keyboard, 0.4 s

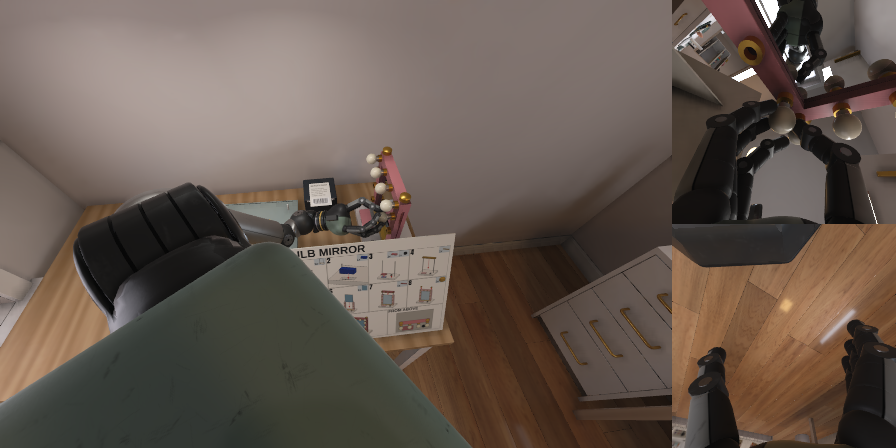R 263 1115 -312, 8 99 -9, 73 1 69, 126, tips 0 -79 143, 23 77 145, 0 78 144, -23 78 145. L 114 550 443, 93 -33 -16, -4 -52 86, 23, tips 0 18 145, 23 -16 146, 0 -22 147, -23 1 143. Base. Head 49 53. Camera 1526, 0 80 60, 100 0 0

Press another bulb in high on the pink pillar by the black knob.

L> d4 x15
